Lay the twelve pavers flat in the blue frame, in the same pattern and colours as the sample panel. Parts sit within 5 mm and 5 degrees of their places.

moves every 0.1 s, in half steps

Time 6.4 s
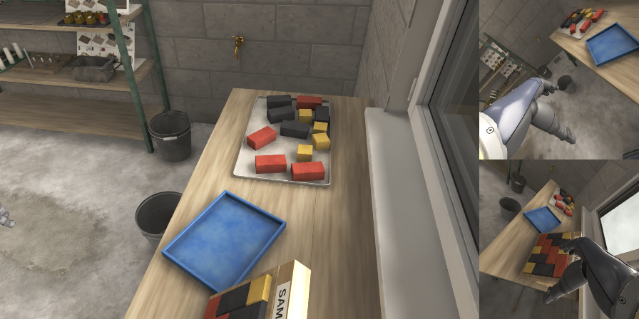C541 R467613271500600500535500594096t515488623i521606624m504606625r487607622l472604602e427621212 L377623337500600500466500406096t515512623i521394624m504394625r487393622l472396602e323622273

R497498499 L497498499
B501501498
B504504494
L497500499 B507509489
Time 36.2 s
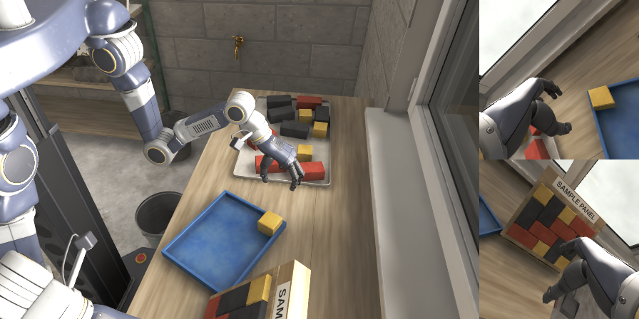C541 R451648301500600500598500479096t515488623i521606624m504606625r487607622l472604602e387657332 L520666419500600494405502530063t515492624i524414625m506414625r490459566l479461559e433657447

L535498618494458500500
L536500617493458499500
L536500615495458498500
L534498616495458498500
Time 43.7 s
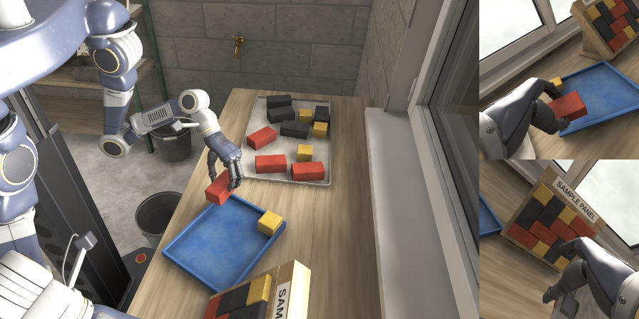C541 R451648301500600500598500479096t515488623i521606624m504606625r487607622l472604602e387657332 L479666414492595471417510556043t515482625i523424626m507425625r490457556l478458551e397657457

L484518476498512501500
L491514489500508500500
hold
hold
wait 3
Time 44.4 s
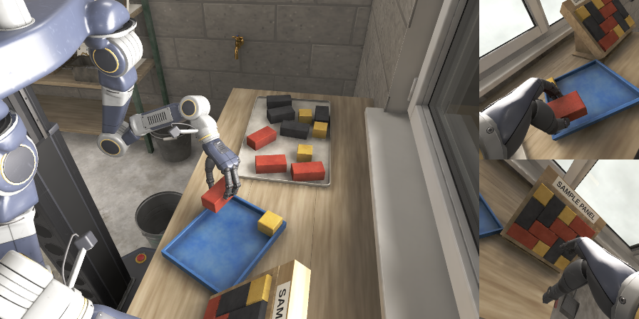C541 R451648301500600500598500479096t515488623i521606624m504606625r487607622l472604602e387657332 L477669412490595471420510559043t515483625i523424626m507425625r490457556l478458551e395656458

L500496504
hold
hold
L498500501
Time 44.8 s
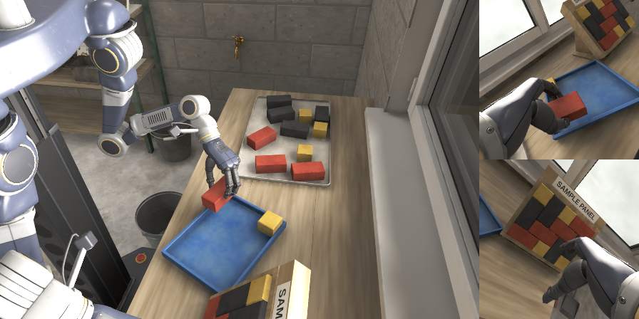C541 R451648301500600500598500479096t515488623i521606624m504606625r487607622l472604602e387657332 L478669412490595471420510559043t515483625i523424626m507425625r490457556l478458551e395656458

L499510498499500503500t504461486i499520495m498519494
L500522496500500504500
L501528497
L500530500
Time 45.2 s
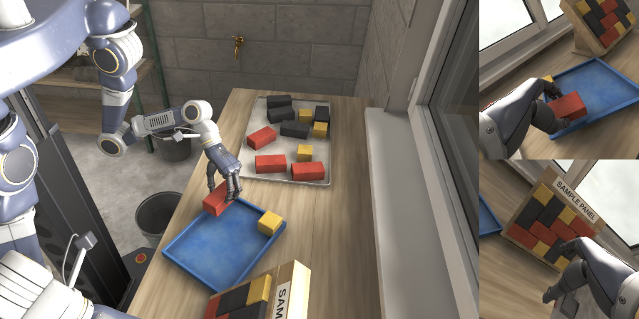C541 R451648301500600500598500479096t515488623i521606624m504606625r487607622l472604602e387657332 L478673411488595471420508559043t515483625i524425626m505425625r490457556l478458551e395656458

L498526501
L496522502t505460486i498521495
L498520505
L497518508
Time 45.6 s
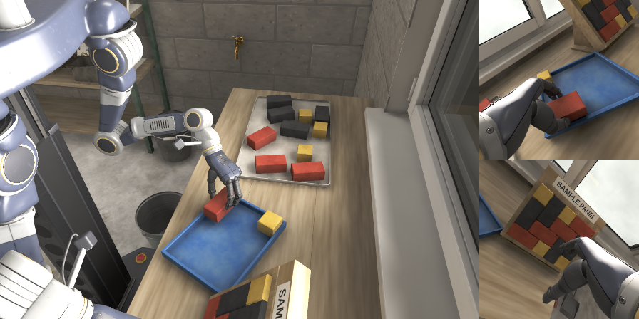C541 R451648301500600500598500479096t515488623i521606624m504606625r487607622l472604602e387657332 L478680411488595471420508559043t515483625i524425626m505425625r490457556l478458551e392655459

L497512508
L498504505
hold
hold
L499502503t502478495i499511498m500510497
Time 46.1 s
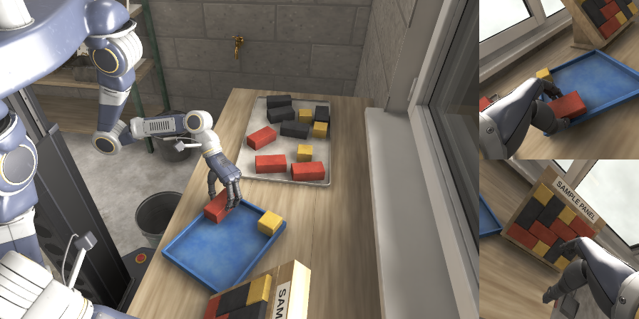C541 R451648301500600500598500479096t515488623i521606624m504606625r487607622l472604602e387657332 L478681412488595471420508559043t516483625i524424626m505425625r490457556l478458551e391655459

Lt499500500i500500501m500501500
Lt500501500i500498500m500499500
Lt500502500i500497500m500497500
L499502503t500503500i500497500m500496500
Lt500508500i500493500m500493500r500501502l500501501
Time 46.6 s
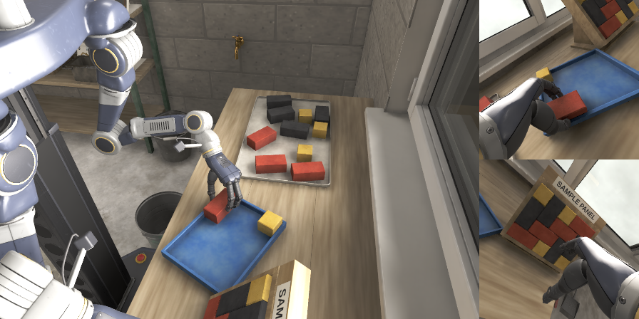C541 R451648301500600500598500479096t515488623i521606624m504606625r487607622l472604602e387657332 L478682412488595471420508559049t516486625i524421626m506421625r490457556l478458551e391655459

Lt500505500i500496500m500495500r500503503l501503503
Lt500502500i500499500m500499500r500502506l500502505
L498488501t500502500i500497500m501497500r500501504
L498468501l500500502
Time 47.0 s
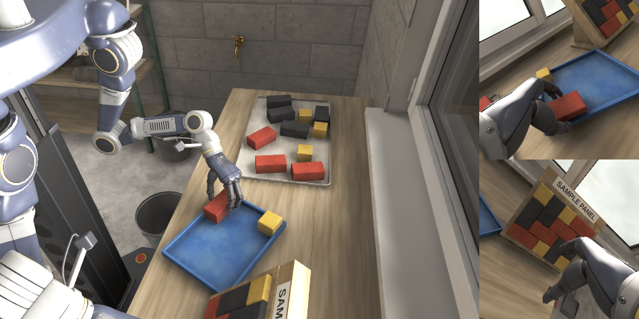C541 R451648301500600500598500479096t515488623i521606624m504606625r487607622l472604602e387657332 L478681412488595471420508559058t515491625i524417626m506417625r490460561l478461555e391655459

L502450510502502499500r500500502l501500502
L510438526504504499500r500500502
L521440547507508495500r500500502
L531456572510512494500r500500502l500500502
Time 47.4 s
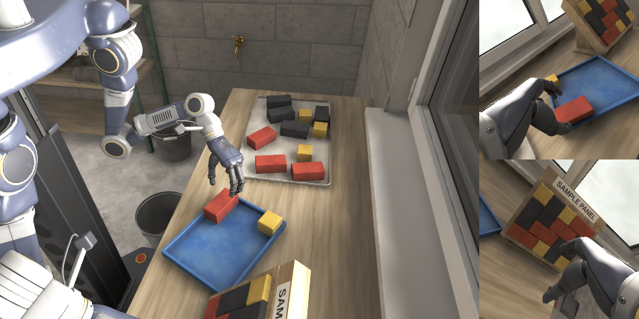C541 R451648301500600500598500479096t515488623i521606624m504606625r487607622l472604602e387657332 L480669418490596474422508562063t515492625i524414626m507414625r490460563l479461557e400657456

L536474585512516493500r500500502
L540486589511516491500r500500502l500500502
L541492591511514491500
L540498594513514490500r500500501
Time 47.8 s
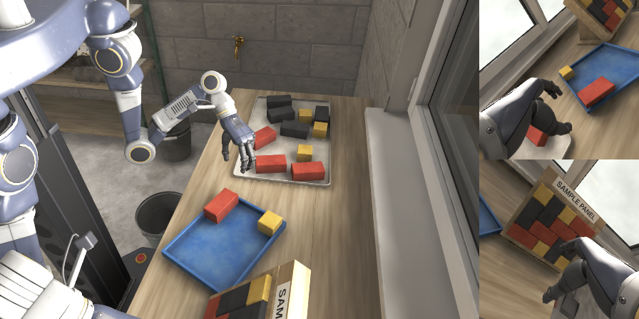C541 R451648301500600500598500479096t515488623i521606624m504606625r487607622l472604602e387657332 L490665438493598484430507571063t515492625i524414626m507414625r490460565l478461559e417659451

L540500594513514490500
L539498592511514491500
L539498592511514489500
L539500592511514489500
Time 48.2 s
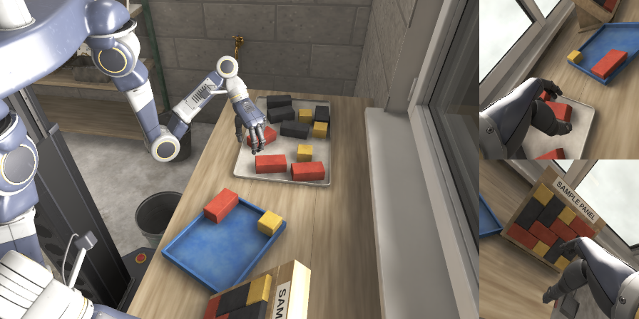C541 R451648301500600500598500479096t515488623i521606624m504606625r487607622l472604602e387657332 L499665459500600493439505579063t515493625i524414626m507414625r490460566l478461559e433658453

L539500592511514489500
L539498592510514487500
L539498592512514487500e549476547
L539498592512514487500
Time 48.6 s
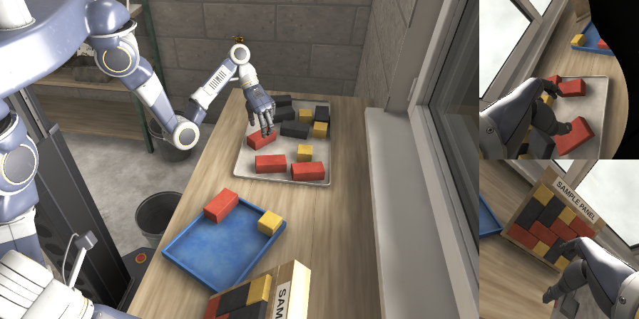C541 R451648301500600500598500479096t515488623i521606624m504606625r487607622l472604602e387657332 L508665480508600500448504586063t515493625i524414626m507414625r490460566l478461559e447653461

L538500593510514487500
L539500592510514487500
L539498592510514487500
L538498593507514486500
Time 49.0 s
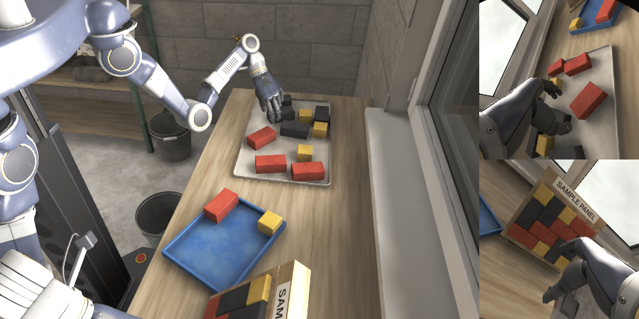C541 R451648301500600500598500479096t515488623i521606624m504606625r487607622l472604602e387657332 L518665501517598506459502591063t515493625i524414626m507414625r490460566l478461559e456645474

L538500593507514486500
L539504590509514485500
L535512581507512486500
L527522567506512489500
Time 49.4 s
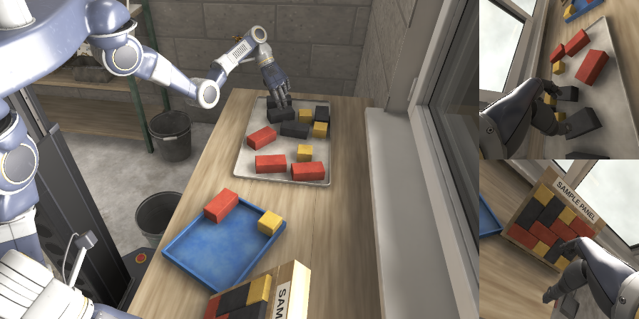C541 R451648301500600500598500479096t515488623i521606624m504606625r487607622l472604602e387657332 L527667522528596508469501595063t515493625i524414626m507414625r490460566l478461559e462634488

L519528546505508491500
L510530524504504494500
L503522507
L500508500501502497500
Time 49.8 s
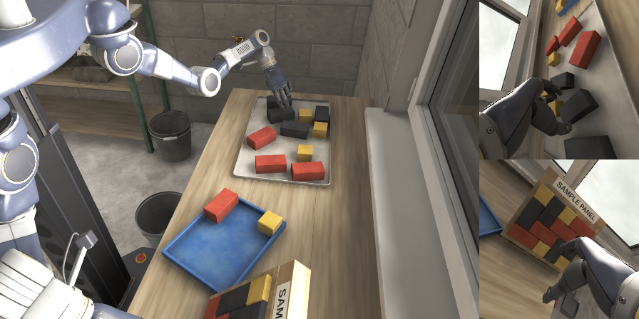C541 R451648301500600500598500479096t515488623i521606624m504606625r487607622l472604602e387657332 L530673529532594509473500596063t515493625i524414626m507414625r490460566l478461559e462629493

hold
hold
hold
hold
L497496497
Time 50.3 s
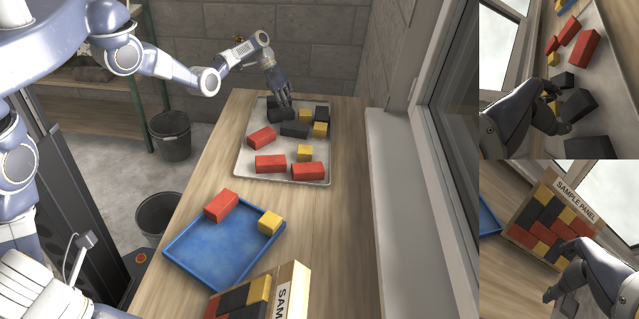C541 R451648301500600500598500479096t515488623i521606624m504606625r487607622l472604602e387657332 L530673529533594509474500596063t515493625i524414626m507414625r490460566l478461559e462629493

L496496495
hold
hold
hold
L499514498
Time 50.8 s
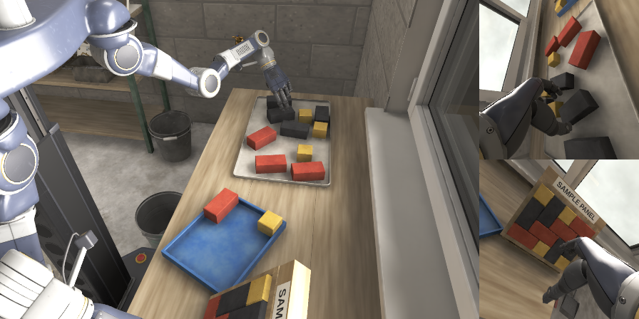C541 R451648301500600500598500479096t515488623i521606624m504606625r487607622l472604602e387657332 L530673528533594509474500596063t515493625i524414626m507414625r490460566l478461559e462629493

L501530497t500498500i499502500m500502500
L499536498t500491499i499503499m500505499r500500499l501500499
L498532501t500498500i500501500m500503500r500500501l501500500
L498524501t499492500i500508500m500510500r500500501
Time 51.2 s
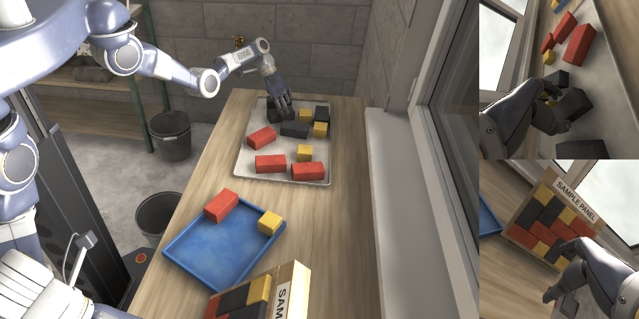C541 R451648301500600500598500479096t515488623i521606624m504606625r487607622l472604602e387657332 L530680528533594509474500597055t516487624i523417625m507418625r490460566l479461559e462630493

L497514499t499489500i500512500m500512500r500500501
Lt500489500m500511500
L497500499t501495499i500502499m500503499r500500499
Lt502478495i499508498m499510497r500500497l500500498
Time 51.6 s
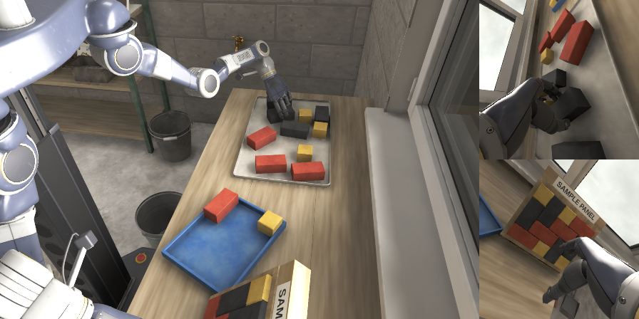C541 R451648301500600500598500479096t515488623i521606624m504606625r487607622l472604602e387657332 L530682528533594509474500596045t515485625i524424626m507425626r490460566l479461559e461630493

Lt504462488i498516496m499517494
Lt504458485i498519495m499520493r500500497l501500497
Lt504457484i498522495m499523492r500500497
L499496498r500500497l501499497
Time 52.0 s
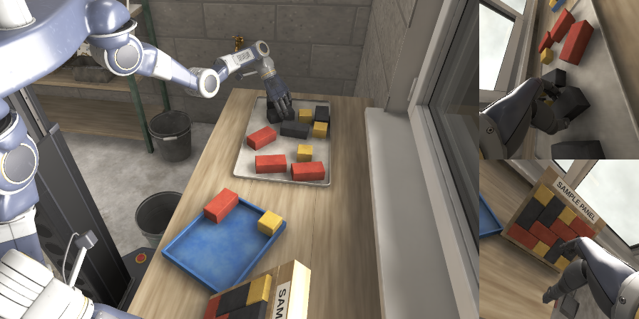C541 R451648301500600500598500479096t515488623i521606624m504606625r487607622l472604602e387657332 L530682528533594509474500596043t515482624i523424625m506424625r490460563l479461557e461630493

L499478498i498523494r500500497
L499456496r500500497l500500498
L495432489500502500500r500500497l500500498
L489420474500506500500
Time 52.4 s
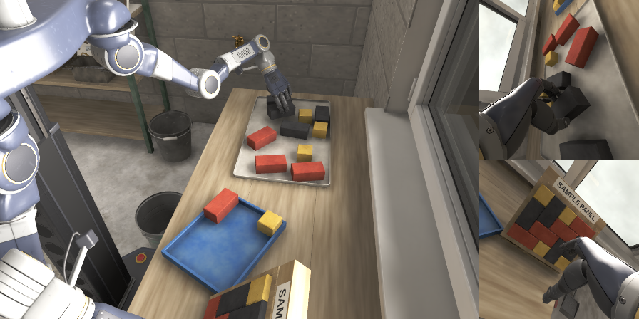C541 R451648301500600500598500479096t515488623i521606624m504606625r487607622l472604602e387657332 L530674527533594509474500597043t516482624i523424625m506424625r490460559l479460554e462630492

L483432447500512500500
L474454420500518500500r500499498l500499498
L470474404500522500500
L471486402500522500500
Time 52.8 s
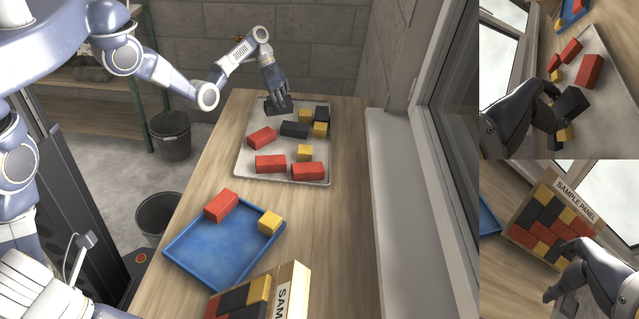C541 R451648301500600500598500479096t515488623i521606624m504606625r487607622l472604602e387657332 L525664511534594505487499599043t516482624i523424625m505424625r491459557l479459552e460638483

L471492402500520500500t503458484r499499499l500499499e467542466
L469494402498520501500e451540485
L468498401497522499500e449534492
L470498400497522499500r500498499e456528488
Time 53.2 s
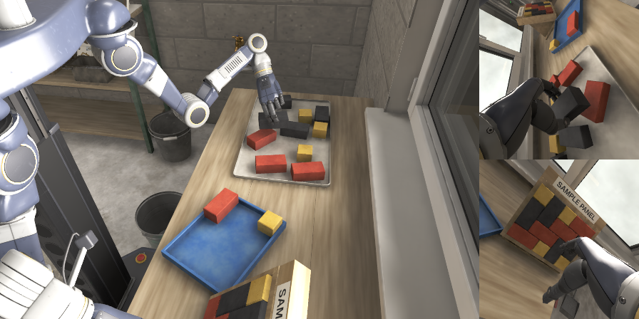C541 R451648301500600500598500479096t515488623i521606624m504606625r487607622l472604602e387657332 L519663489534594500503499600043t515482624i523424625m505424625r490459556l478458551e451647478

L471498402498520501500e464524485
L471498402500520500500e471520482
L471498402500522500500e476518477
L469496402498522501500e477514481
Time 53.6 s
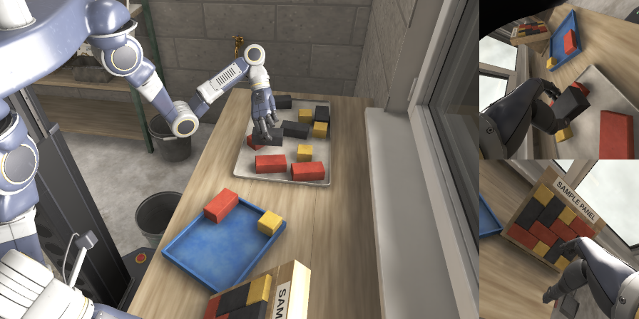C541 R451648301500600500598500479096t515488623i521606624m504606625r487607622l472604602e387657332 L513663467533594495519499598043t515482624i523424625m505424625r490457556l478458551e444651473

L469496402498520501500e476510495
L472498404500520500500t502458484e481508497
L470498404498520501500e490508487
L471498402497522499500
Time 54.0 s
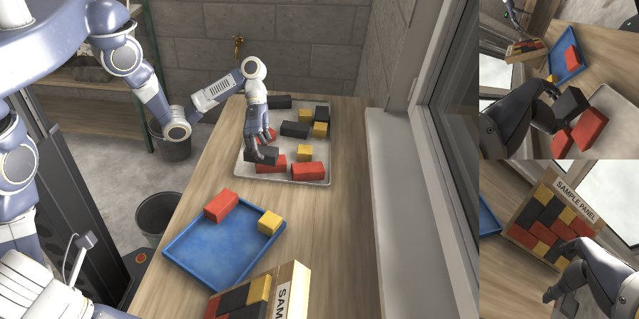C541 R451648301500600500598500479096t515488623i521606624m504606625r487607622l472604602e387657332 L508663447532594490532499595043t515482624i523424625m505424625r490457556l478458551e440654471

L471496402499522498500
L470496404500520500500
L470498404500520500500
L471500406498520501500
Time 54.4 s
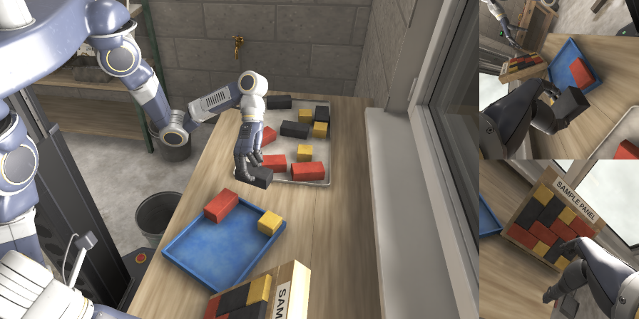C541 R451648301500600500598500479096t515488623i521606624m504606625r487607622l472604602e387657332 L501664422530594484549499587043t515482624i523424625m505424625r490457556l478458551e440655466

L475504417498518501500
L479510433499516498500
L486516456499510498500
L491516478498506501500
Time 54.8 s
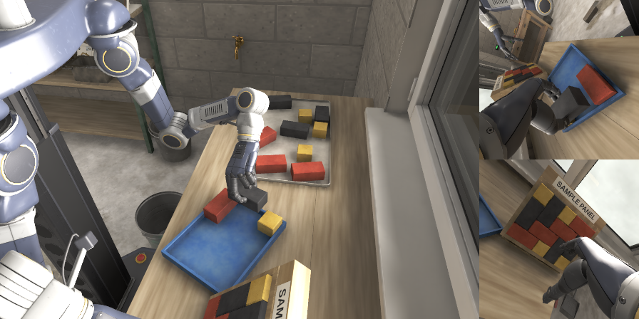C541 R451648301500600500598500479096t515488623i521606624m504606625r487607622l472604602e387657332 L496666406528594481559499581043t515482624i523424625m505424625r490457556l478458551e442655463

L495508493
hold
hold
hold
hold
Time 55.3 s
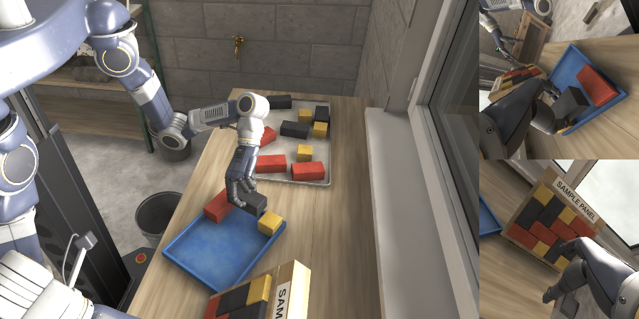C541 R451648301500600500598500479096t515488623i521606624m504606625r487607622l472604602e387657332 L496668405527594480560500580043t515482624i523424625m505424625r490457556l478458551e441655463

Lt501458484
L497498503
hold
L499496503
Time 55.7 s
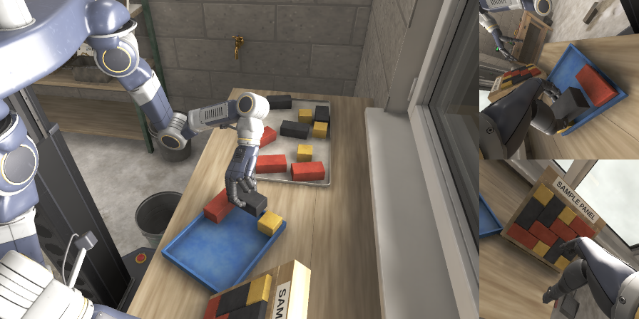C541 R451648301500600500598500479096t515488623i521606624m504606625r487607622l472604602e387657332 L496668406527594480560500580043t512482624i523425625m506424625r490457556l478458551e441655463

hold
hold
L498502501501498502500t505458484i499522495m500524491
L497508499503498503500
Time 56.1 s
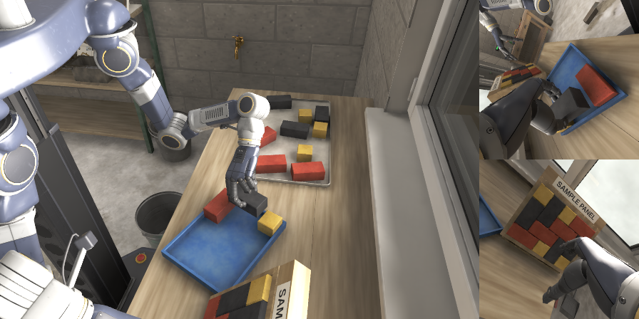C541 R451648301500600500598500479096t515488623i521606624m504606625r487607622l472604602e387657332 L496668406527594480559500580043t512482624i523425625m506424625r490457556l478458551e441655463

L497514499
L498518501500498500500
L497522499
L495524498
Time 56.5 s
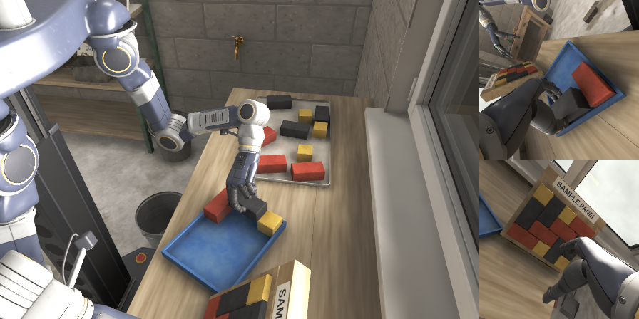C541 R451648301500600500598500479096t515488623i521606624m504606625r487607622l472604602e387657332 L496674405526595481558500581042t512482624i524425626m507424625r490457556l478458551e439656462

L496524500t506458484i497521494
L499522503
L500520504
L500516504t507457484
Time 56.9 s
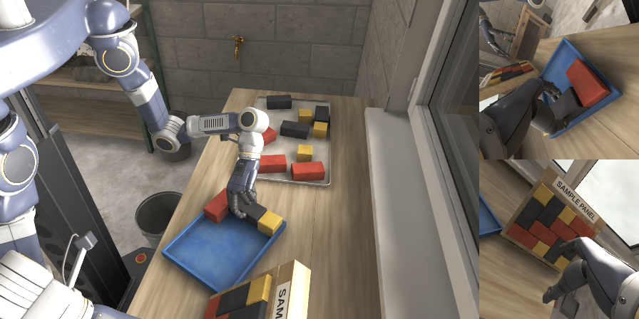C541 R451648301500600500598500479096t515488623i521606624m504606625r487607622l472604602e387657332 L496680405526595481558500581043t513482624i523425625m507424625r490457556l478458551e437656462

L502510504
L502504504
hold
L500498504
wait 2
L499496503500500500500
hold
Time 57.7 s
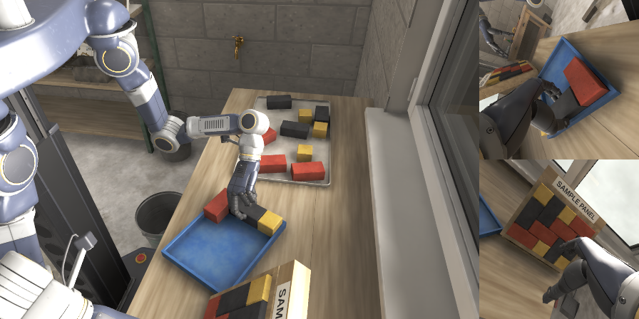C541 R451648301500600500598500479096t515488623i521606624m504606625r487607622l472604602e387657332 L496681405526595481559500581043t514482624i523425625m507425625r490457556l478458551e436656462

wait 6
L498498501t503468491i499516497m499517495
Lt501490499i500505500m500505499
Lt500501500i500499500m500499500
Lt500502500i500498500m500498500
L499500503t500503500i499497500m500497500
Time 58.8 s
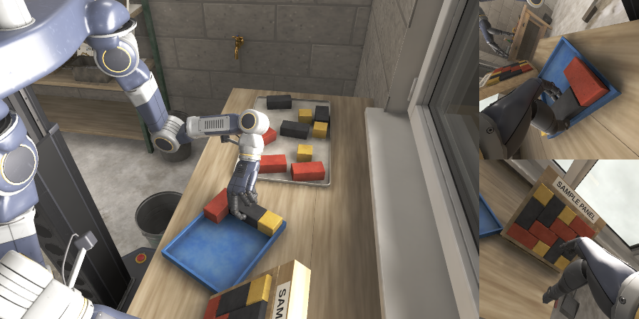C541 R451648301500600500598500479096t515488623i521606624m504606625r487607622l472604602e387657332 L496681405526595481559500581048t514485624i524422626m507422625r490457556l478458551e436656462

Lt500504500i500496500m500496500
Lt500506500i500493500m500493500r500501502l500501501
Lt500503500i500496500m500496500r500502506l500502505
L498494501t501504500i500496500m500496500r500502504l500502504
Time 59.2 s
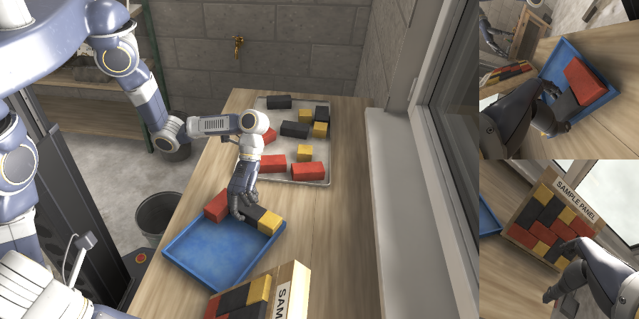C541 R451648301500600500598500479096t515488623i521606624m504606625r487607622l472604602e387657332 L496681405526595481559500581058t514490625i524417626m507416625r490459559l478460553e436656462

L499476503i500498500m500498500r500501507l501501506
L505458507500498500500
L521446520503490503500t500501500r500501505l501500504
L539442534506482509500r500500502l500500502
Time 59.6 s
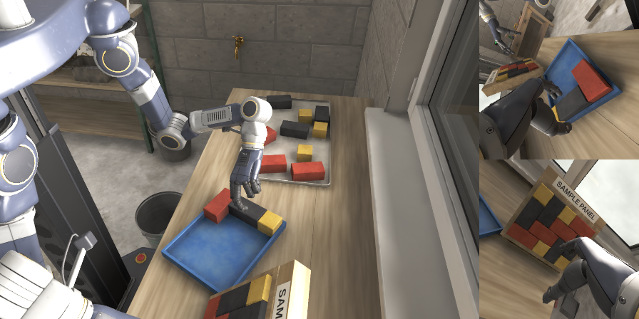C541 R451648301500600500598500479096t515488623i521606624m504606625r487607622l472604602e387657332 L499671409525595484554500584062t515492625i524415626m507415625r490460565l479461558e441655463

L561454549507474512500r500500501
L577472562507468512500r500500501l500500501
L582486568505468513500
L582494570505468513500
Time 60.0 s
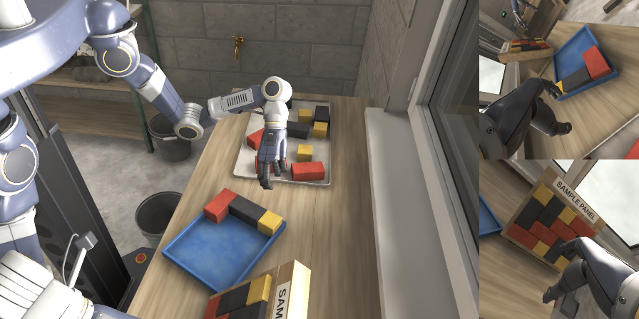C541 R451648301500600500598500479096t515488623i521606624m504606625r487607622l472604602e387657332 L516666423517598494533500594063t515492625i524415626m507415625r490460566l479461560e453649467

L582496568505468513500
L582498568503470514500
L582502568503470514500
L578506565503468512500
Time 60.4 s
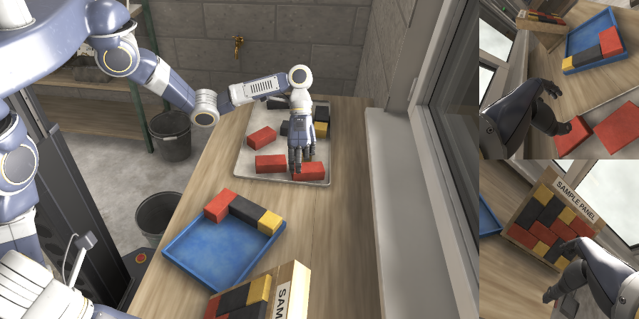C541 R451648301500600500598500479096t515488623i521606624m504606625r487607622l472604602e387657332 L535666438506600499510500600063t515492625i524415626m507415625r490460566l479461560e465640471

L566518557503472512500
L550528544501478508500
L529530525500486504500
L511526511501492502500
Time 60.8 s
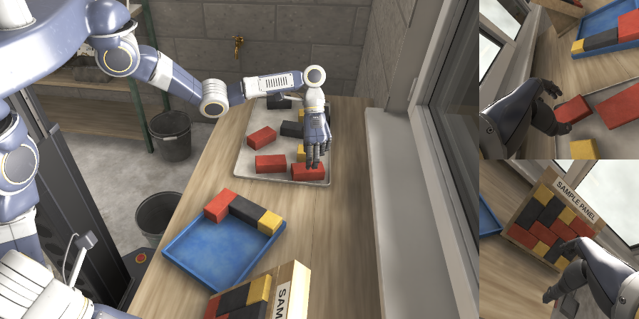C541 R451648301500600500598500479096t515488623i521606624m504606625r487607622l472604602e387657332 L544671446500600499496501600063t515492625i524415626m507415625r490460566l479461560e472632472

L501514504
hold
L497500499500500500500
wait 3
L498498501
hold
L497498499
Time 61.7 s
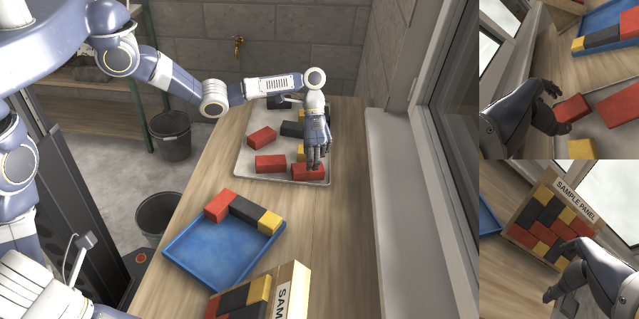C541 R451648301500600500598500479096t515488623i521606624m504606625r487607622l472604602e387657332 L544673447500600500494500600063t515492625i524415626m507415625r490460566l479461560e472632472

hold
hold
L498500501
L499514498
L501528497t500498500i500501500m500502500
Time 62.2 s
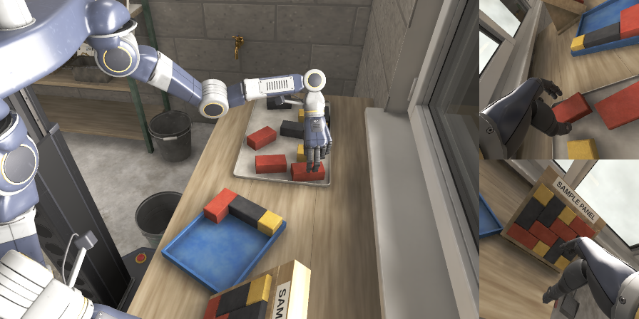C541 R451648301500600500598500479096t515488623i521606624m504606625r487607622l472604602e387657332 L544676446500600500494500600062t515492625i524415626m507415625r490460566l479461560e472632472

L499532498t500492500i500503500m499504500r500500499l500500499
L499530498t500497500i500502500m500503500r499500500l501500500
L499524498t500491500i500509500m500510500
L498514501t500489500i500511500m500512500
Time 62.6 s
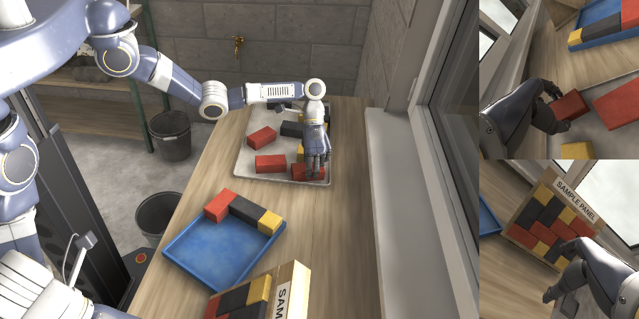C541 R451648301500600500598500479096t515488623i521606624m504606625r487607622l472604602e387657332 L545682446499600500494500600049t515486625i524421626m507422625r490460566l479461560e472633471

Li500512500m500511500
Lt500501500i500502500m500501500r501500500
Lt501484497i499508498m500508497r501500498l500500499
Lt503467491i498516496m499516494r500500497l500500497
Lt504455484i498522494m499521492
